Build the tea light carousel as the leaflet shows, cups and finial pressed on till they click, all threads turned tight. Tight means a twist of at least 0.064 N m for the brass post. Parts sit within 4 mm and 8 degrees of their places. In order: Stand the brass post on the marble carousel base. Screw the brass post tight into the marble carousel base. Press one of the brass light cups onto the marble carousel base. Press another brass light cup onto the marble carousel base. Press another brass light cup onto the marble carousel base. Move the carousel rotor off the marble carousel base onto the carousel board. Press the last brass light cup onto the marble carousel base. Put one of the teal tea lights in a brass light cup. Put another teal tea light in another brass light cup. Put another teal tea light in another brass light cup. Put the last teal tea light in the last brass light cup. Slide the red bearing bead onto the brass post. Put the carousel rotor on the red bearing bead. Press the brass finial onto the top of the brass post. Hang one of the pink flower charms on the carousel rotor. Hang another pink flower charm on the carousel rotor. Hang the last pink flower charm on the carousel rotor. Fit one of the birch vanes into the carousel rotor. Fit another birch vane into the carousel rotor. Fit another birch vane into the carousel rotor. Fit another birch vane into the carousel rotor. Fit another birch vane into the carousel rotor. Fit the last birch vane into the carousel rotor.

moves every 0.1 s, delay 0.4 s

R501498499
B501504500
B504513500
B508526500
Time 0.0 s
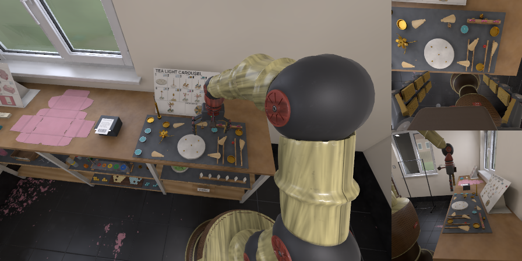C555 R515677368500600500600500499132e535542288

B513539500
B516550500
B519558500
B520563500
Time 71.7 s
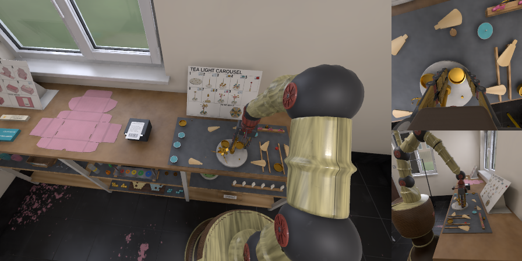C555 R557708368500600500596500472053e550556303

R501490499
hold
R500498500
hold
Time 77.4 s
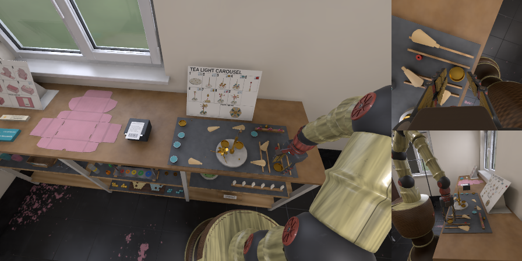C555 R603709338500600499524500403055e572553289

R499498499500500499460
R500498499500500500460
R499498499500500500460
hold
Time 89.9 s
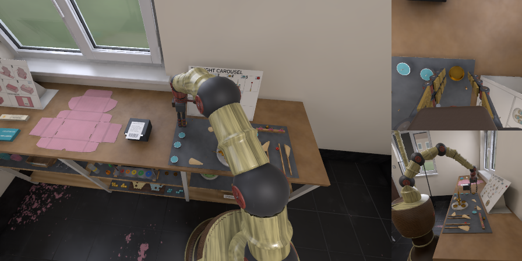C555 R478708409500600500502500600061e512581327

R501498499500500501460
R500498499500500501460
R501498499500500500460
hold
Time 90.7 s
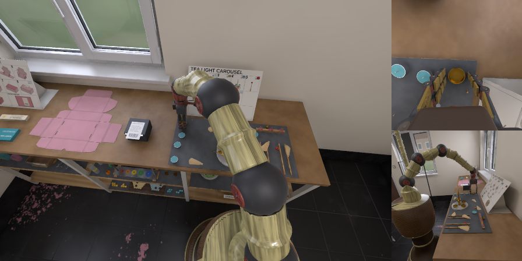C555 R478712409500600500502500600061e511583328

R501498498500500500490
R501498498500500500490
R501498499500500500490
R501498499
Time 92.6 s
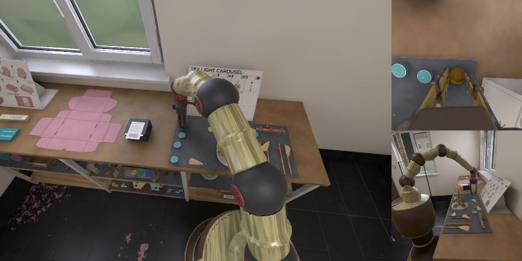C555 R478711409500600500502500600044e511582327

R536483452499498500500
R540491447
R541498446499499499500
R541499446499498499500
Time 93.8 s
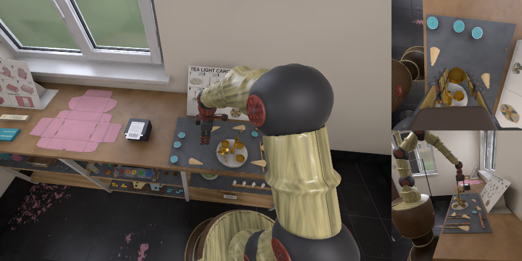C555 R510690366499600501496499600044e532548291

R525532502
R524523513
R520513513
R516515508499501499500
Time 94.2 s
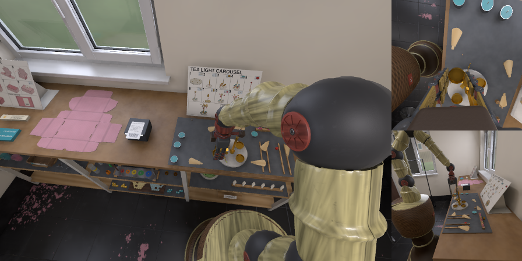C555 R525694348499600501494499600044e538544281

R511515505
hold
R506515501
hold
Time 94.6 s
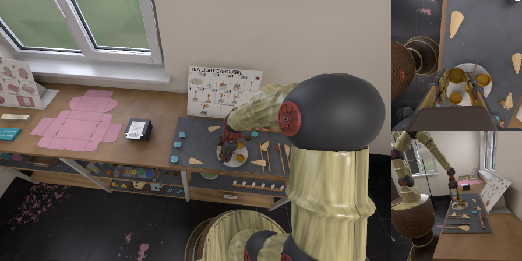C555 R534701351498600502492497600044e542548288

hold
R506516501
R506517501
R506519501
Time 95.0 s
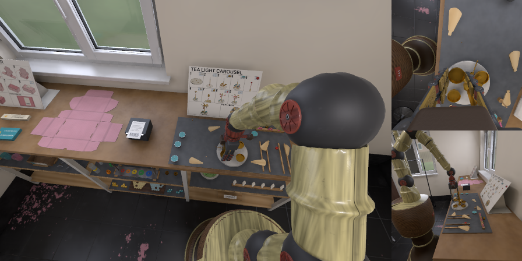C555 R535701353498600503491496600044e543548290

R506521501
R501500502500500500500
hold
R501501502499500500490
R500501498498501500490
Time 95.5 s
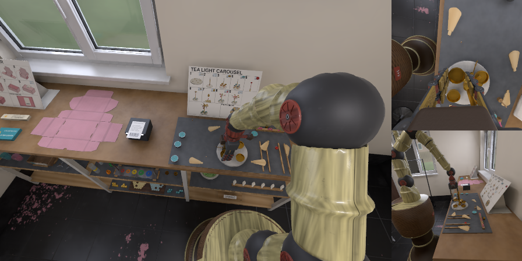C555 R535701353498600504491496600045e543548290

R500501498499501500490
hold
hold
R501499498
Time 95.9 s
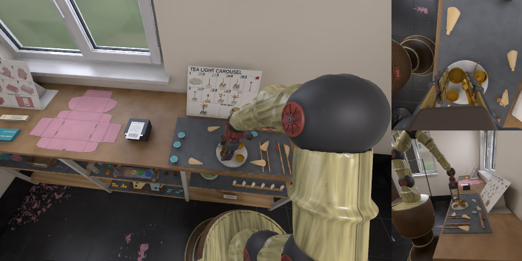C555 R534701351498600505490495599044e541547286

R501498498
hold
hold
hold
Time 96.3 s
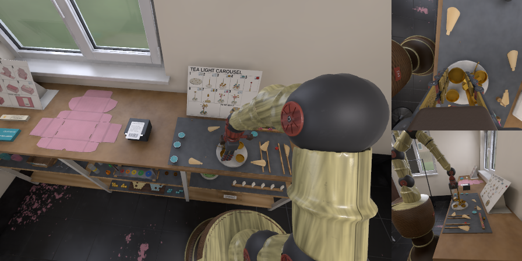C555 R534701351498600505491495600044e541548286

R501499499
R501500499
R501502500
R501505499
R501499499500500500500
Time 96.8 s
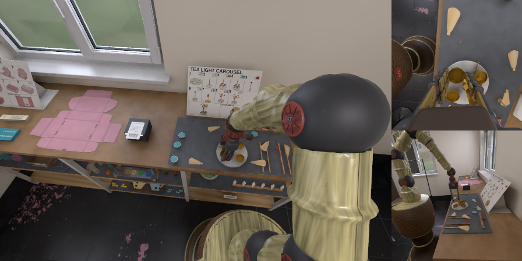C555 R534701351498600504491496600044e541547286

R501498499
hold
hold
hold
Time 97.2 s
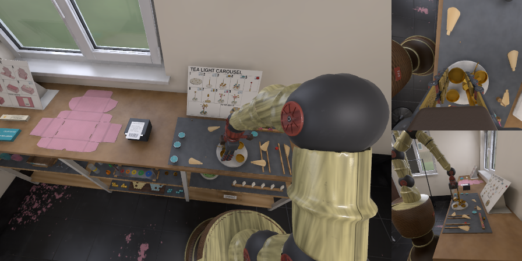C555 R534701352498600505491495599044e541548286

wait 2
R501497499
hold
R501497499
hold
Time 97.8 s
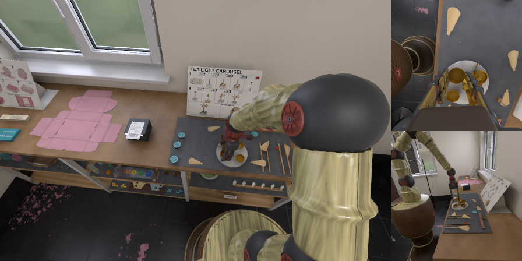C555 R534701351498600504491496600044e541547286

R501498499
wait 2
R502499499499500500500
R503501499
R504502499499500500500
R501498499500500500500
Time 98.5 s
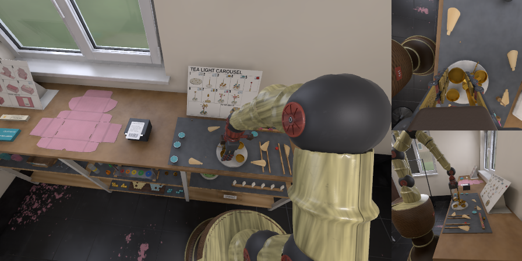C555 R534700351498600504491496600044e541547285

R502498499
hold
hold
R501499499
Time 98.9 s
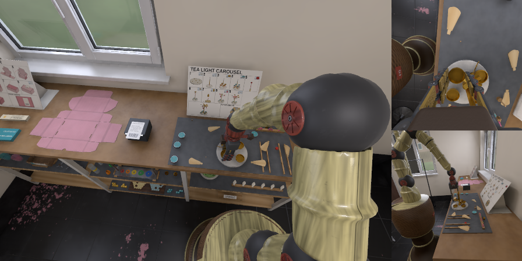C555 R535701351498600503491497600044e542547286

hold
hold
R502498499
R502497499
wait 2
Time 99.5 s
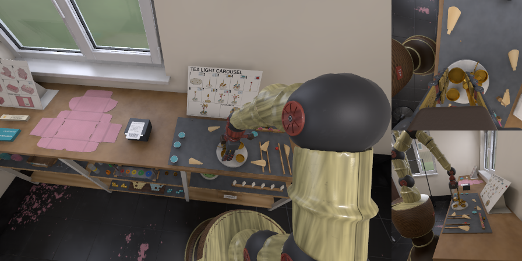C555 R535701351498600503491497600044e542547286

R501498499
hold
hold
hold
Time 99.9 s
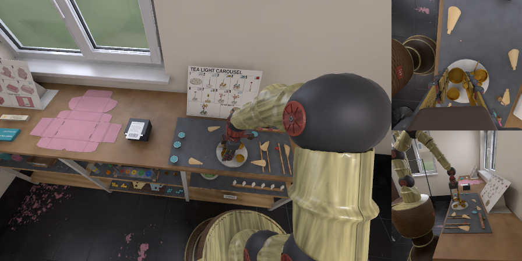C555 R535700351498600503491497600044e542547286

R500499499499501499500
R499501499
R499503499
R500504499
R501498499
hold
R502498499
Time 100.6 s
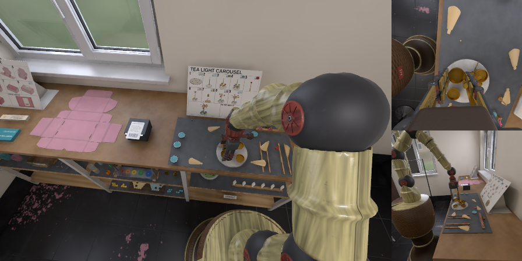C555 R535700351499600502492498600044e541547286

hold
hold
hold
R501497499
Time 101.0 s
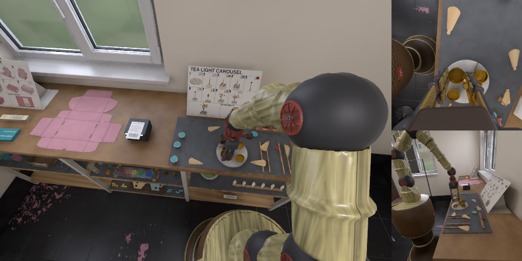C555 R535700351499600502492498600044e541547286

R501496499
hold
hold
hold
R501499499
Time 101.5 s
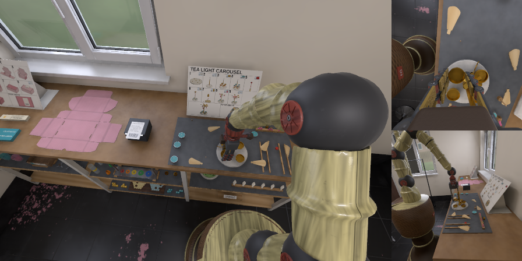C555 R535700351499600502492498600044e541547286

R502501498499500500500
R502502498
R502504499
R501498499
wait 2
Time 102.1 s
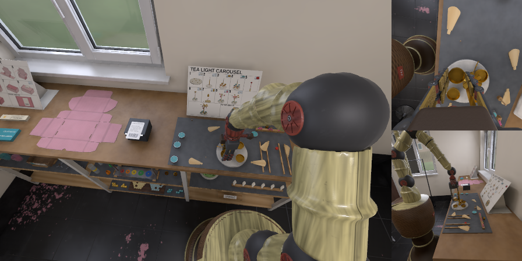C555 R535700351499600502492498600044e541547286

hold
hold
hold
R501497498
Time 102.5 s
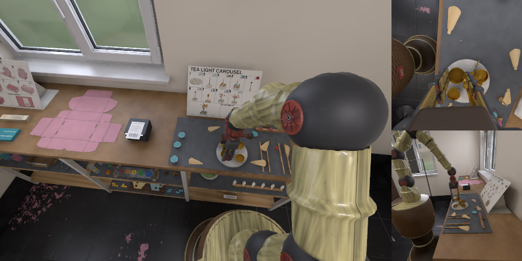C555 R535700351499600501492499600044e541547287

hold
R501497499
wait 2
R501498499
hold
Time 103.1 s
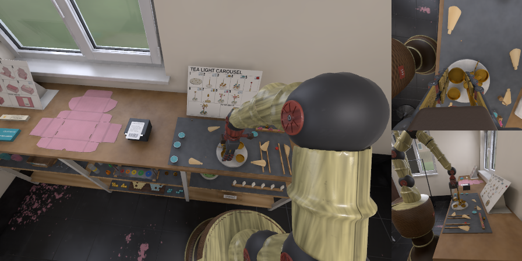C555 R535700351499600501492499600044e541547286

hold
R501499500
R501501501
R501502501
R501504501
R501498500
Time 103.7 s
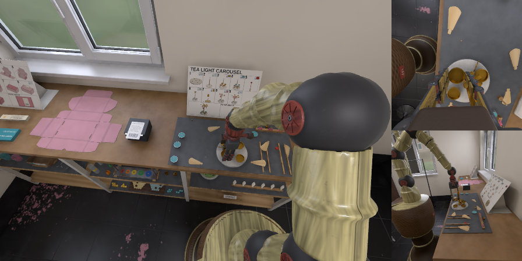C555 R535700351499600501492499600044e541547286

hold
hold
hold
R501499499
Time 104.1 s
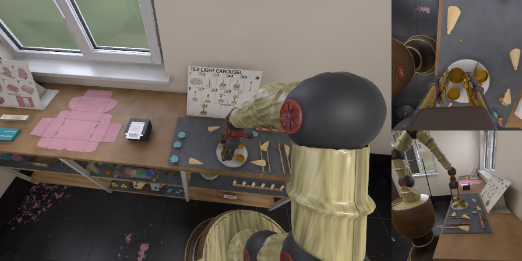C555 R535700352499600502492498600044e541548288

hold
hold
R501497500
hold
hold
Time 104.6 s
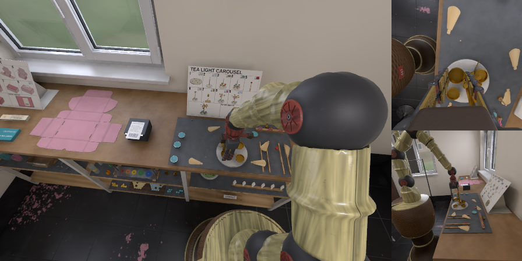C555 R535700351499600501492499600044e541547287

R501498499
hold
hold
hold
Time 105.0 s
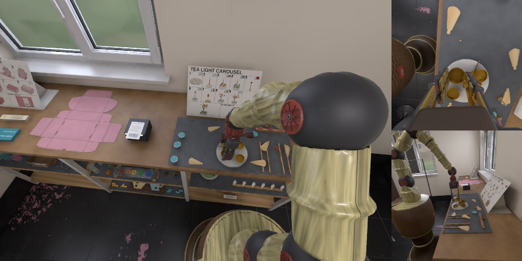C555 R535700351499600501492499600044e541547287

R502500498
R503502497
R503504497500501500500
R502505498
R501498499500500500500
hold
R502498499499500500500
hold
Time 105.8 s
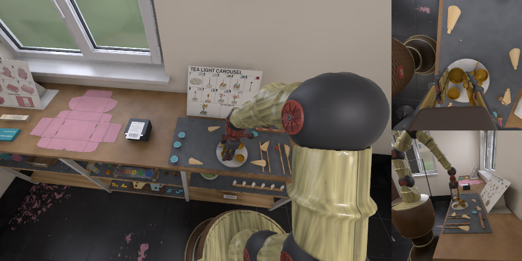C555 R536700351499600502492498600044e542547287

R501499499
hold
hold
R502498499
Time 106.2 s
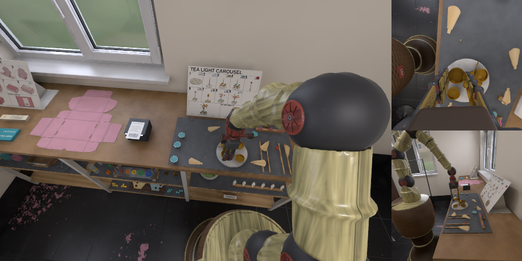C555 R536700351499600501492498600044e542547286

R502497499
hold
R501497499
hold
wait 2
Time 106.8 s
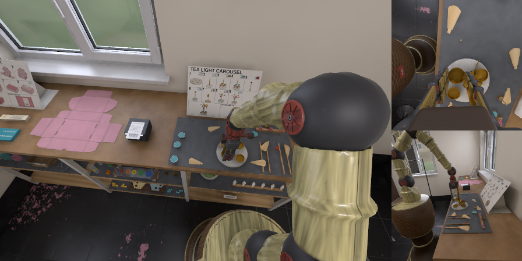C555 R536700351499600501492499600044e542547286

R500499499
R499500500
R498502501499500500500
R499503501
R500504500
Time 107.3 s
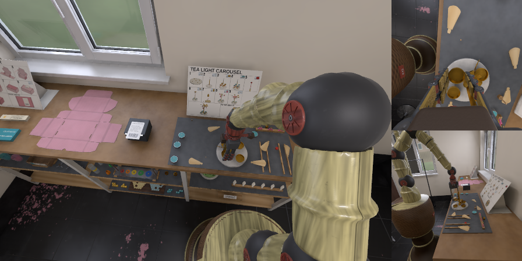C555 R536699351499600501492499600044e542547286

R501498499
hold
hold
hold
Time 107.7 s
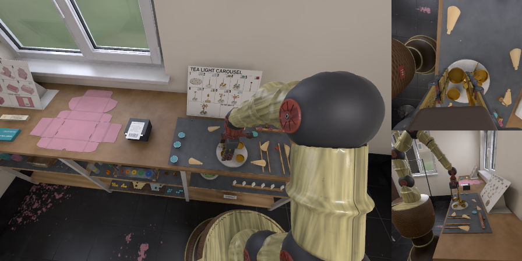C555 R535700351500600500492500600044e541548288

hold
hold
R501497499
R501496499
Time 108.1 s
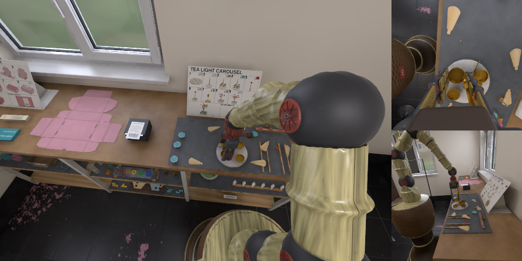C555 R535700351499600500492500600044e541548287

hold
hold
hold
R501499500
R503501500
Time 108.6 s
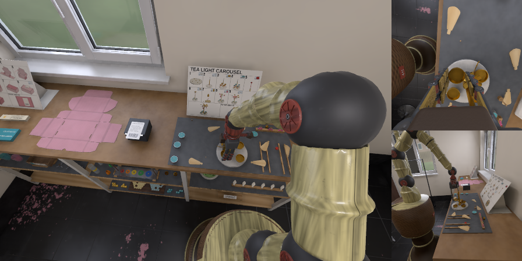C555 R535700351500600500492500600044e541547287

R504502500
R503504500
R501498500
hold
hold
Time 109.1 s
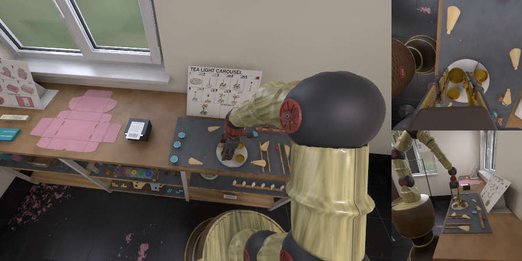C555 R535700351499600500492500600044e541548287

hold
hold
hold
R502498500
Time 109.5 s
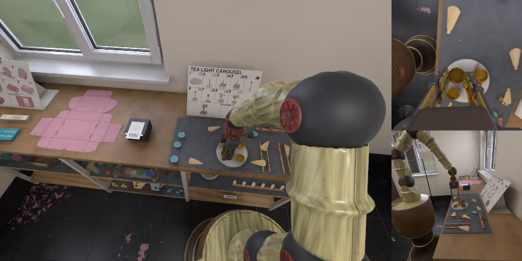C555 R535700352499600500492500600044e541548287

R502497500
R502496500
hold
hold
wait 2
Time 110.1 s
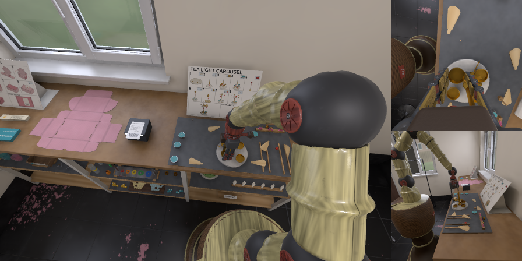C555 R536700351499600500492500600044e542548287

R500500498
R499501497
R499503497
R500504498
R501506498
R501498499500500500500
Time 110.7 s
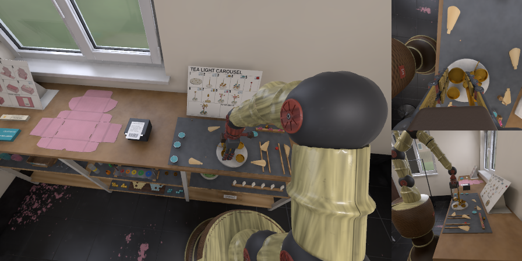C555 R535700351500600500492500600044e541547287

hold
R501498499
hold
hold
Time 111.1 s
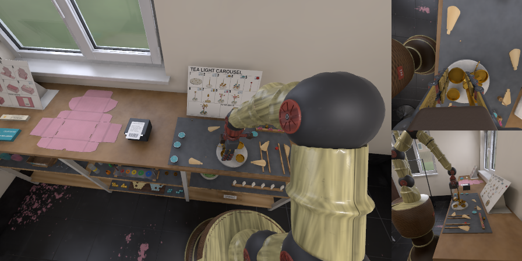C555 R535701352500600502492498600044e541548288

hold
R501497498
R501496498
hold
hold
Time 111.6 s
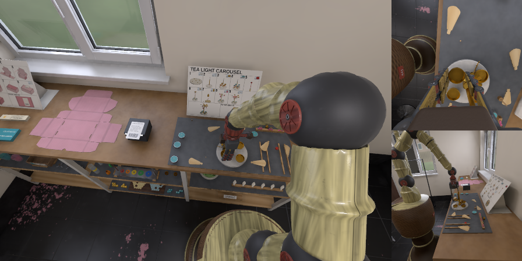C555 R535700351500600501492499600044e541548287

hold
hold
hold
R500489498500501500500
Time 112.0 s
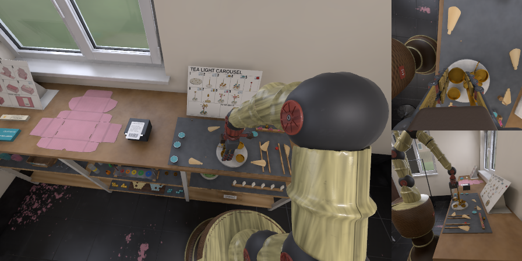C555 R535700351500600501492499600044e541547286

R497480499
R486474507
R472477517499500500500
R459488530
R454503537
R461521531
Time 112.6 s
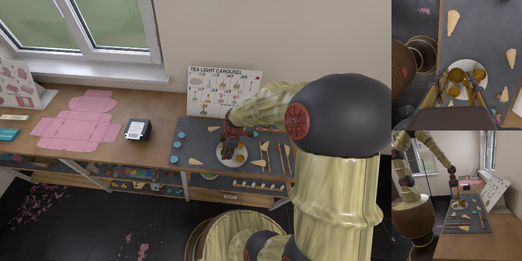C555 R534695351500600501493499600044e541546284

R473531522
R486533510
R493528505
R498524501
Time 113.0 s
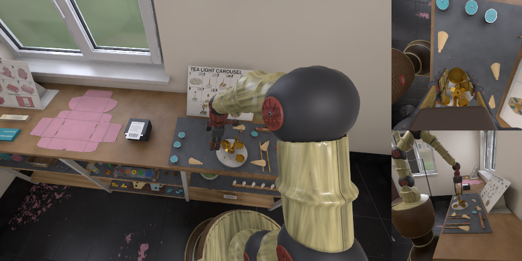C555 R518693363501600499493501600044e535547290

R500522499
R501516500
R501509500500500500515
R501503499
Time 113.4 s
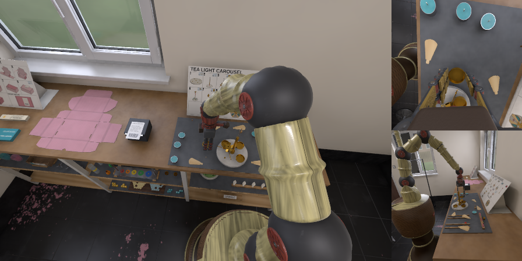C555 R512705367500600500493500600044e530555301

hold
hold
hold
hold
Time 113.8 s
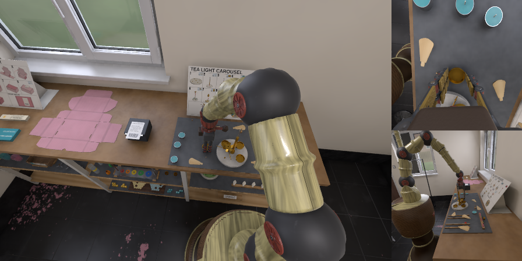C555 R512711368500600500493500600044e529559305

hold
hold
R501490499
R502481499501501500509
